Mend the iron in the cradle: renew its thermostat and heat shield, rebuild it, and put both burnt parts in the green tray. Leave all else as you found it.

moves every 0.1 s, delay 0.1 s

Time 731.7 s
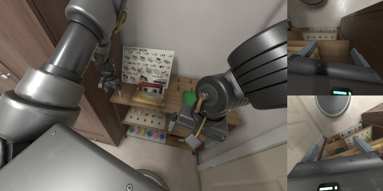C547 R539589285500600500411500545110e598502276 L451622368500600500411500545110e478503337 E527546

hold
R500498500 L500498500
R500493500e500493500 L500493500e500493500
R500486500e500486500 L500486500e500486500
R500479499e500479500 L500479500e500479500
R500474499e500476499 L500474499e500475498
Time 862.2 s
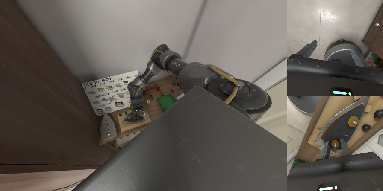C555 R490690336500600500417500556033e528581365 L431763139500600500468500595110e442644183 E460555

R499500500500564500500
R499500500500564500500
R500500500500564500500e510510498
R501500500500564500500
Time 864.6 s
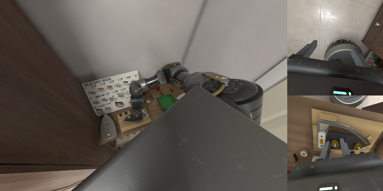C555 R490690336500600500433500425023e542599359 L431763139500600500468500595110e442644183 E460555

R500500500501435500500e492489506
R500500500500435500494
R500500500500435500500
R500500500500436500500
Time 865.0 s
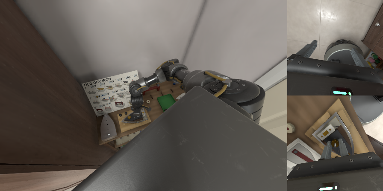C555 R490690336500600500513500401023e540594361 L431763139500600500468500595110e442644183 E460555

R500500499500436500500e491489504
R500500499500435500500
R500500499500435500500
R500500499500435500500
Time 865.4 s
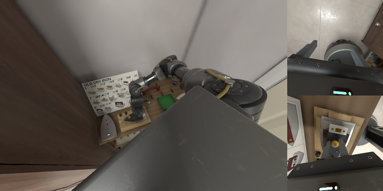C555 R490690336500600500584500446023e536590363 L431763139500600500468500595110e442644182 E460555

R500500499500436500500e490488504
R500500499500435500500
R501500499500436500500
R501500499500436500500
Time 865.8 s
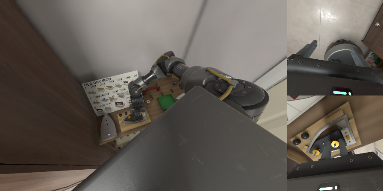C555 R490690336500600500595500530023e533586364 L432763139500600500468500595110e442644182 E460555

R501500499500436500500e489487503
R501500499500435500500
R501500499500435500500
R501500499500436500500
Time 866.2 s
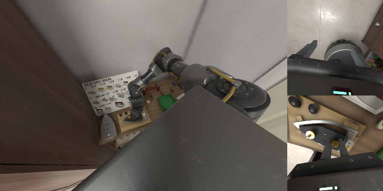C555 R490690336500600500537500593023e528582365 L432763139500600500468500595110e442644182 E460555

R502500499500436500500e496495501
R502500500500435500500
R502500500500436500500e501501500
R502500500500436500500
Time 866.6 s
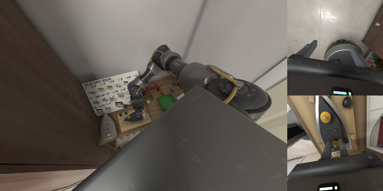C555 R490690336500600500453500588023e527579365 L432763139500600500468500595110e442644182 E460555

R501500500500435500500e502502500
R501500500500435500500
R501500501500444500510
R501500501500484500500
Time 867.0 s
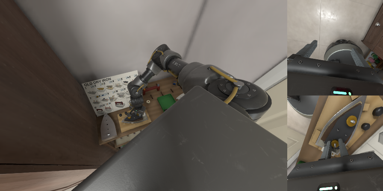C555 R490689336500600500402500521023e525578366 L431763139500600500468500595110e442644183 E460555

R501500501500529500500
R500500500500558500500
R500500500500564500500
R500500500500564500500
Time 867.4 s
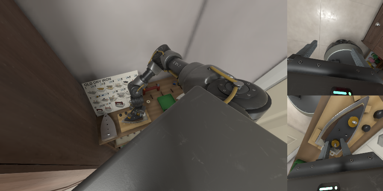C555 R490689336500600500417500555033e529582365 L431763139500600500468500595110e442644183 E460555

R500500500500564500500
R500500500500565500500
R500500500500565499500e508510497
R500500500500565499500
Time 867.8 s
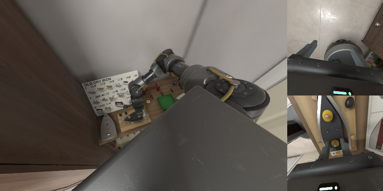C555 R490689336500600500489500599033e534587364 L432763139500600500468500595110e442644183 E460555

R500500500501564500500
R500500500501564500500
R500500500500564500500
R500500500500565500500e506509497
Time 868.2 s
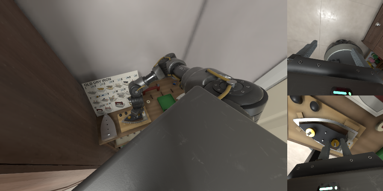C555 R490690336500600500569500572033e537591363 L432763139500600500468500595110e442644182 E460555

R500500500500564500500
R500500500500564500500
R500500500500564500500
R500500500500564500500
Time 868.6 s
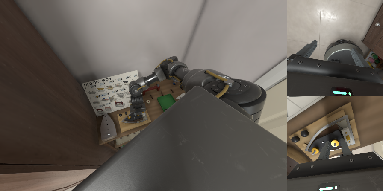C555 R490689336500600500600500493033e540595361 L432763139500600500468500595110e442644183 E460555

R500500500500564500500
R500500500500564500500e504507496
R500500500500565500500
R500500500500564500500e500501499
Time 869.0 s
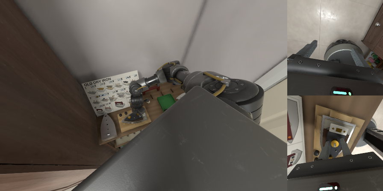C555 R490689336500600500559500419033e542598359 L431763139500600500468500595110e442644182 E460555

R500501499499565500500
R499500500500564500500e499500500
R500500500500564500500e499498501
R500499501500564500500
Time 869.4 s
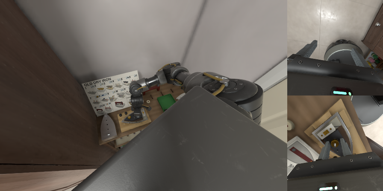C555 R490690336500600500475500403033e542599359 L431763139500600500468500595110e442644182 E460555

R500500500499561500500
R501500500500540500500
R501500500500517500500
hold
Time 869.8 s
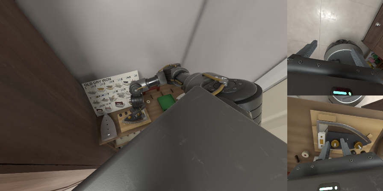C555 R490690336500600500420500440033e543601358 L431763139500600500468500595110e442644182 E460555

hold
R499500500500476500485e495494504
R499500499500451500500
R499500500500437500500
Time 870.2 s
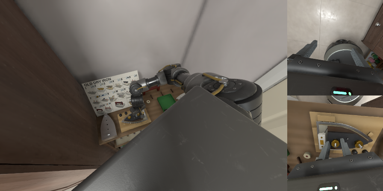C555 R490689336500600500432500427033e542599359 L431763139500600500468500595110e442644183 E460555

R499500499500436500500
R499500499500436500500
R499500499500435500500e492488505
R499500499500435500500
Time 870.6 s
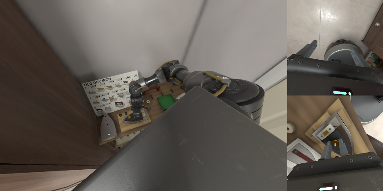C555 R490689336500600500512500401023e540595361 L431763139500600500468500595110e442644182 E460555

R499500499500435500500
R499500499500436500500
R499500499500436500500
R499500499500436500500e491488505
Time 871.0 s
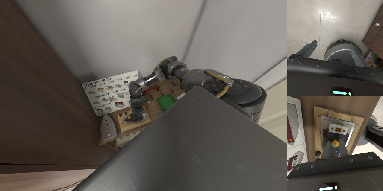C555 R490690336500600500584500445023e537592362 L431763139500600500468500595110e442644182 E460555

R499499499500435500500
R500499499500435500500
R500499499500435500500
R500499499500436500500e489487504
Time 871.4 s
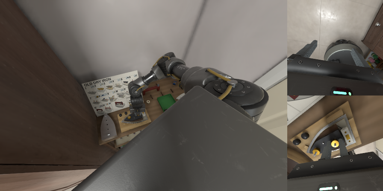C555 R490690336500600500596500529023e534587364 L431763139500600500468500595110e442644182 E460555

R500499499500435500500
R500499499500435500500
R500499499500436500500
R500499499500436500500e488487502
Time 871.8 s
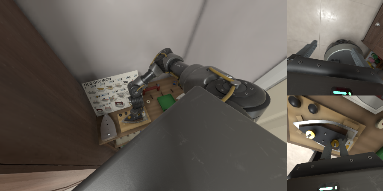C555 R490689336500600500538500592023e530582365 L432763139500600500468500595110e442644182 E460555

R500499499500436500500
R500499499500435500500e494493501
R500499499500436500500
R500499500500435500500e501500500
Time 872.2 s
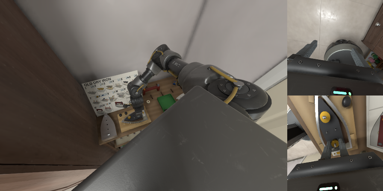C555 R490689336500600500454500589023e526579365 L432763139500600500468500595110e442644182 E460555

R500498500500435500500
R500498500500435500500
R500497500500439500500
R500499500500459500500
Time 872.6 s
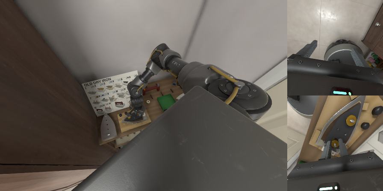C555 R490689336500600500402500522023e524577366 L431763139500600500468500595110e442644182 E460555

hold
R500500500
R500499500500500500500
hold
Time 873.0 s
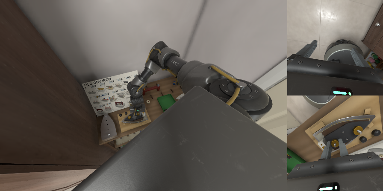C555 R490689336500600500400500496023e523576366 L431763139500600500468500595110e442644182 E460555

R500496500
R500489500
R500482500
R500477499
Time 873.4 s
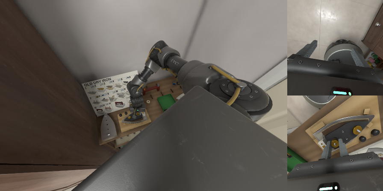C555 R490686336500600500400500496023e524573367 L432763139500600500468500595110e442644182 E460555

R495477495
R486481487
R480488482500503499500
R478495480500509499500
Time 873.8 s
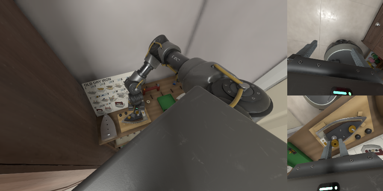C555 R486678333499600500400499496023e518569366 L431763139500600500468500595110e441644182 E460555

R479499481500521500500
R482502483500534500500
R484503485500544500500
R484505484500549500500
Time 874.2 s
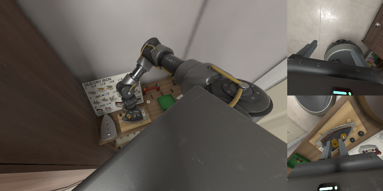C555 R479678326500600500404500529023e511573362 L432763139500600500468500595110e442644182 E460555

R483506484500551501500
R483507484500551501500
R484508486500551500500e488517488
R484509486500551500500e487517487
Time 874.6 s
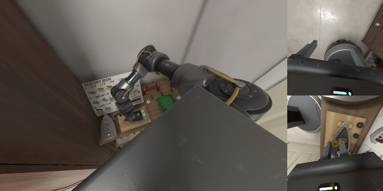C555 R472680320500600500445500583023e507580358 L432763139500600500468500595110e442644182 E460555

R486511487500550500500e489518487
R487511487500551500500
R489512489500551500500
R490512490500551500500
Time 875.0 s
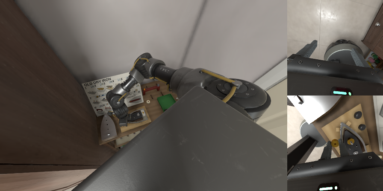C555 R467684314500600500510500599023e504587353 L432763139500600500468500595110e442644182 E460555

R491512492501551500500
R493512493501551500500
R494512495500547500500
R496513496500542501500
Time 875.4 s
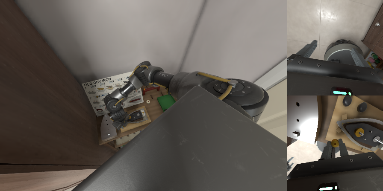C555 R464689311500600500571500570023e504596349 L432763139500600500468500595110e442644182 E460555

R497514498500531501500
R499516498500517500500
R499516500
R500514499500501500500
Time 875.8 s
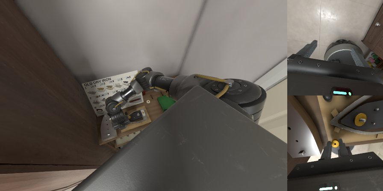C555 R462695310500600500592500540023e505601346 L431763139500600500468500595110e442644182 E460555

R500509500
hold
R500501500500500500513
hold
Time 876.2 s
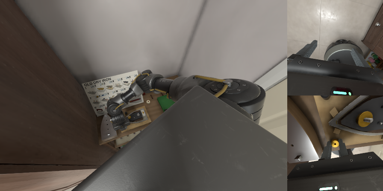C555 R462698310500600500592500540023e506602345 L432763139500600500468500595110e442644182 E460555

hold
R500500500
hold
hold
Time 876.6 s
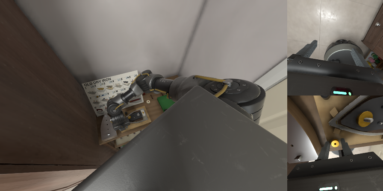C555 R462698310500600500592500540036e505602345 L431763139500600500468500595110e442644182 E460555

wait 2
R500491500
R500483500500502500500
R500478502500508500500
R502479503500516500500e500488508
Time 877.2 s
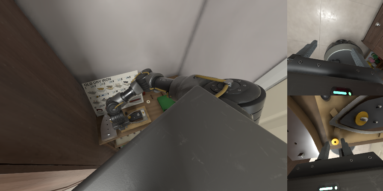C555 R462693311500600500593500536036e506600347 L432763139500600500468500595110e442644182 E460555

R503479505500530500500e498483510
R503480506500542500500e495477512
R504479508500550500500e495473514
R506479511500552500500e500476514
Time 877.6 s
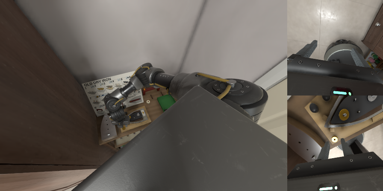C555 R464685313499600500599501486036e504592351 L432763139500600500468500595110e442644182 E460555

R507482513499553499500e504479513
R508484515499554499500e508483512
R509487515500553500500e508483512
R509489516500553500500e512489511
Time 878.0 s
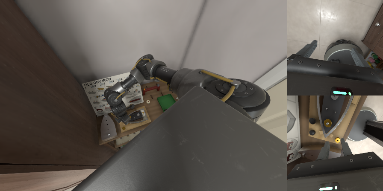C555 R467678318500600500565500424036e507585356 L431763139500600500468500595110e442644182 E460555

R508492515500553500500e513492510
R508494515499553500500e512491509
R507497513500552500500e511495507
R507499514500553500500e514501506
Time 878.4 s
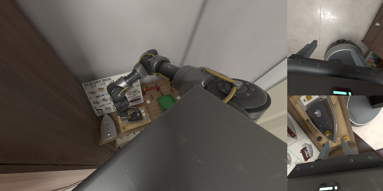C555 R470676324500600500499500400036e512581360 L431763139500600500468500595110e442644182 E460555

R506501512500553500500e515507503
R506502511500552500500e514508502
R505505508500546500500e512509501
R504506505500537500500e509508500
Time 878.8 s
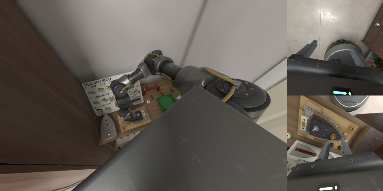C555 R472677328500600500436500424036e517584361 L431763139500600500468500595110e442644182 E460555

R501507503500523500500
R500507502500510500500
R500505501
hold
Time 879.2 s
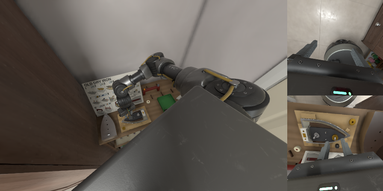C555 R472679329500600500421500439036e519587360 L432763139500600500468500595110e442644182 E460555

hold
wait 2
R500510500500496500500
R500519500500493500500
R501526500500494500500
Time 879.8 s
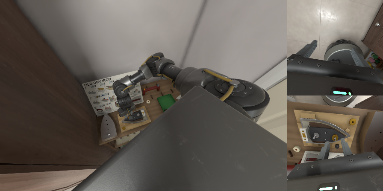C555 R473682330500600500423500436036e519589360 L432763139500600500468500595110e442644182 E460555

R500524500500497500500
R500519499
R499511500500496500479
R500505500500476500500
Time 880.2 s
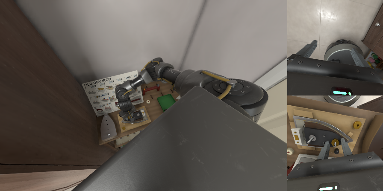C555 R472690329500600500426500433036e519593357 L431763139500600500468500595110e442644182 E460555

R500502500500453500500e493490503
R500500500500439501500
R500500500500436500500e488483504
R500499500500435500500
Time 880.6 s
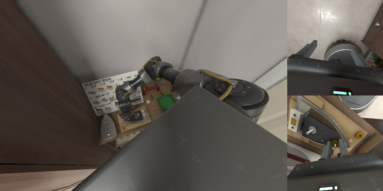C555 R472691330500600500479500402023e515589358 L431763139500600500468500595110e442644182 E460555

R500499499500435500500
R500499499500435500500e487484501
R500499499500436500500
R500499499500436500500
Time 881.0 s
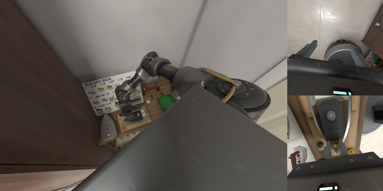C555 R472691329500600500562500421023e510582359 L431763139500600500468500595110e442644182 E460555

R500499499500435500500e493492500
R500499499500435500500e498498500
R500499499500436500500
R500499499500436500500e500500500
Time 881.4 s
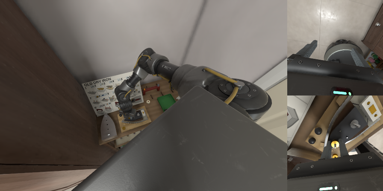C555 R473691330500600500600500497023e508580359 L432763139500600500468500595110e442644182 E460555

R501499499500435500500e502502500
R501499499500436500500e501501500
R501499499500436500500e501501500
R501499499500436500500
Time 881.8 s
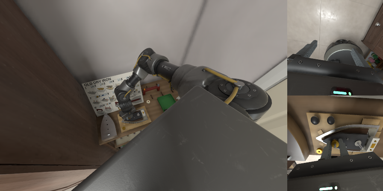C555 R472691329500600500566500575023e508580359 L432763139500600500468500595110e442644182 E460555

R501499499500436500500e500500500
R501499499500435500500e503502501
R501499499500435500500
R501499499500435500500e501500500
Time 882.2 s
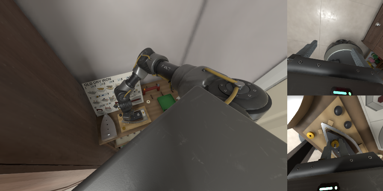C555 R472691329500600500485500599023e508580358 L432763139500600500468500595110e442644183 E460555

R501499500500436500500e504502501
R501499500500436500500
R501499500500435500500e501500501
R501499500500435500500
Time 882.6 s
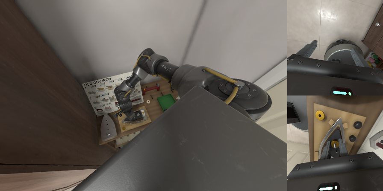C555 R472691329500600500415500552023e508580359 L432763139500600500468500595110e442644183 E460555

R501499500500444500510
R501499500500484500500
R501499500500529500500
R501499500500557500500
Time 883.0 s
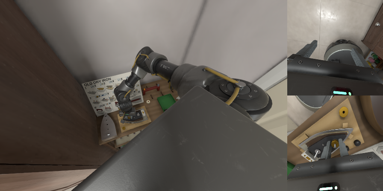C555 R473690329500600500400500507030e508580359 L432763139500600500468500595110e442644183 E460555

R500500500500564500500
R500500500500565500500
R499500500500565500500
R499500501500565500500
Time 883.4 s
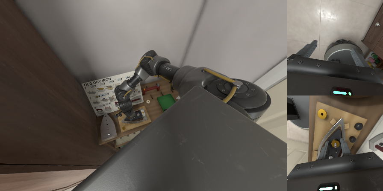C555 R473690329500600500440500580033e513586359 L431763139500600500468500595110e442644183 E460555

R500500500500565500500
R501501500500564500500
R500501500501564500500
R500500500501564500500
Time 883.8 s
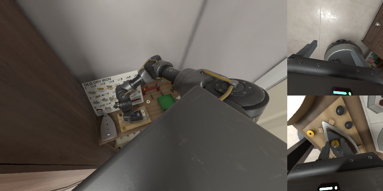C555 R472690329500600499523501597033e518592358 L431763139500600500468500595110e442644183 E460555

R500500500500565500500
R500500500500565500500e508511496
R500500500500564500500
R499500500500564500500
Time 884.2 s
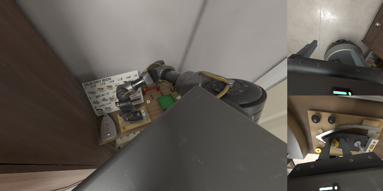C555 R472690329500600500589500545033e522597356 L431763139500600500468500595110e442644182 E460555

R500500499500564500500e503506497
R500500500500564500500
R500499500500564500500e498498501
R501500500500565500500
